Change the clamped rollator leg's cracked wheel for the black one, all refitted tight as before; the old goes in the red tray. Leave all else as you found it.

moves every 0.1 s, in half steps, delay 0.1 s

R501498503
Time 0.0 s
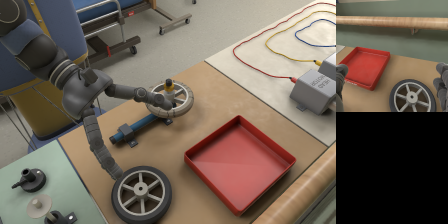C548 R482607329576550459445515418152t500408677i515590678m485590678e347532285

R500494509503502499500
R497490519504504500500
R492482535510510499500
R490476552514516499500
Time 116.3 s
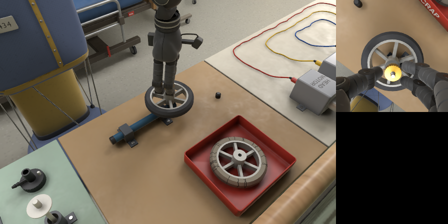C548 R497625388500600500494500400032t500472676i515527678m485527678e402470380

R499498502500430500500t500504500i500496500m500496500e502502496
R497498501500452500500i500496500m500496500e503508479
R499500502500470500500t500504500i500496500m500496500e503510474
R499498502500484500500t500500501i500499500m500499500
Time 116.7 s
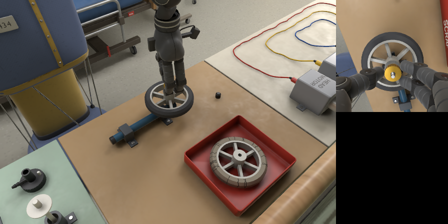C548 R497625388500600500539500408025t500476676i515523678m485523678e402470378

R499498502500494500500t500505499i500496499m500496499e501508485
Rt500512495i500491497m500491497
Rt500515494i500489496m500489496
hold
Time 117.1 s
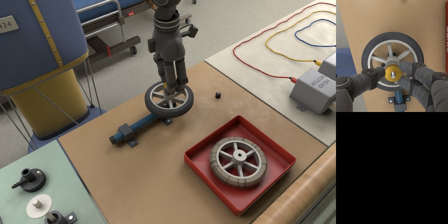C548 R496625388500600500543500410019t500478676i515520677m485520677e402471376

R501496503500502500500t500515494i500489496m500489496
R501496503500518500500t500516494i500488496m500488496e504512472
R501496503500538500500
R500498500500568500500t500516494i500487496m500487496
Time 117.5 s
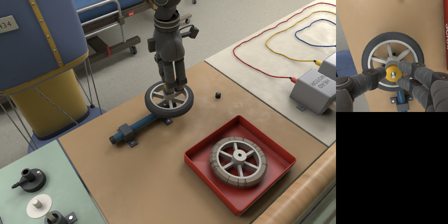C548 R497625388500600500531500405018t500479676i515519677m485519677e402472372

R502498501500592500500t500517493
R502498501500606500500
R502498501500608500500
R500498500499608502500e506532451
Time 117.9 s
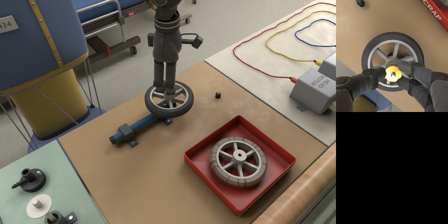C548 R497625388500600500461500408018t500478676i515519677m485519677e402478361

R500498500499608502500
R500498500499608502500
R500498500500608500500e507534454
R500500500500608500500
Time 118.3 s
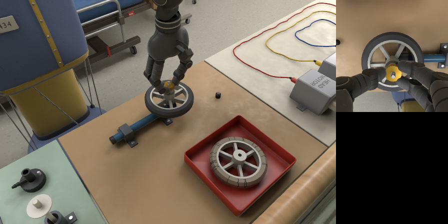C548 R497625388500600500407500462018t500479676i515519677m485519677e403485351

R497498501497608501500
R497498501499608502500e509538462
R497500501499606502500
R497500501500604500500
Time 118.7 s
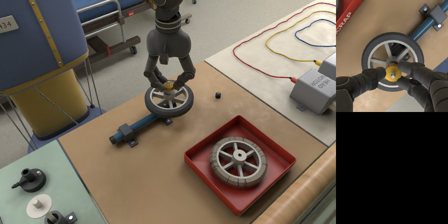C548 R497625387500600500407500538018t500478676i515519677m485519677e404492342

R497498501500604500500e507538467
R497500501499602502500
R496500503499602502500
R496500503499602502500e511536472
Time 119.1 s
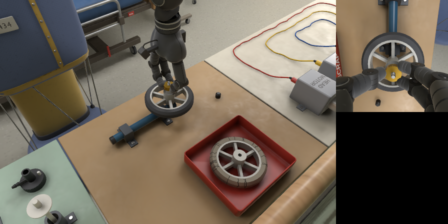C548 R497625387500600500458500591018t500478676i515519677m485519677e405500335

R496500503500604500500
R498500504499602502500
R498500504499602502500e509536480
R497500505497604501500
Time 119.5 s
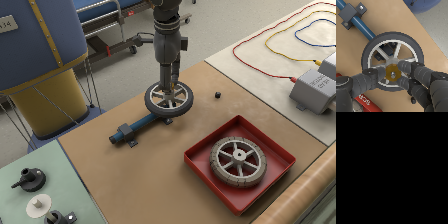C548 R497625387500600500531500595018t500479676i515519677m485519677e407507330

R497500505498604499500
R498500504500602500500e511534481
R500500504500602500500
R500500504499602502500
